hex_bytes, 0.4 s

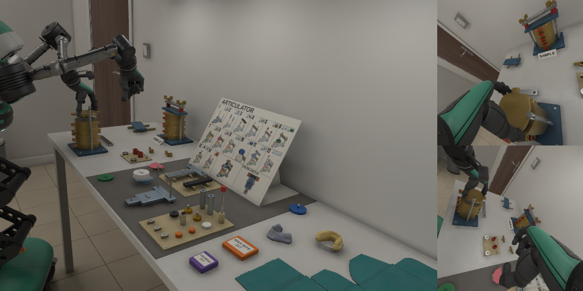R -314 251 1231, -1 100 1, -2 -1 100, 26, tips 17 18 107, 16 76 107, 6 44 74, -10 40 66, -22 39 59. L -536 343 1424, -2 100 2, -27 1 -96, 87, tips 15 4 125, 24 -96 126, 6 -101 125, -10 -42 56, -22 -42 51. Base. Camera 513, 2 31 95, 100 -6 0

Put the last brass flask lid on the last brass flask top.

800800800800800800B848008008008008008008008008008008008008008008007FF8048858008008003DE800800800800800800800800800800800800800800800800800800
